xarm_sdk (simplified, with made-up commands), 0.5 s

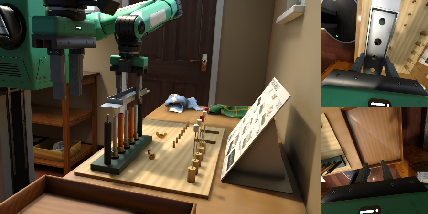R 485 -478 293, 0 0 -100, -6 -100 0, 34. L 429 -55 211, 0 1 -100, 100 1 0, 52. Base. Camera 778 -923 387, -26 94 -22, 96 28 4
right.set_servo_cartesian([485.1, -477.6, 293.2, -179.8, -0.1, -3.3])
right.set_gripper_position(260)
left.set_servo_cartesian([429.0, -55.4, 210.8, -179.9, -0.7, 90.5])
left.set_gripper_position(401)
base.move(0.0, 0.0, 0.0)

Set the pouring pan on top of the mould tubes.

right.set_servo_cartesian([485.0, -476.1, 294.2, -179.8, -0.1, -3.3])
left.set_servo_cartesian([428.3, -70.1, 201.0, -180.0, -0.2, 90.5])
left.set_gripper_position(323)
